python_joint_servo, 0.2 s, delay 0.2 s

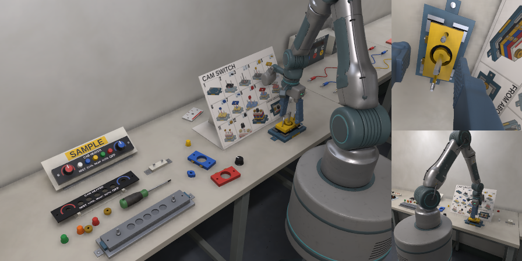R joints 18 29 126 3 22 60, 450 -129 77, 4 1 -100, 99 16 4, 65. Torso joints 169. Base. Camera -496 857 956, 69 -41 -59, -51 -86 0
arm.servo_j([0.311, 0.510, 2.198, 0.055, 0.391, 1.050])
arm.gripper.move(0.065)
torso.move(0.169)
base.move(0.000, 0.000, 0.000)

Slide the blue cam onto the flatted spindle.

arm.servo_j([0.207, 0.374, 2.232, 0.056, 0.495, 0.920])
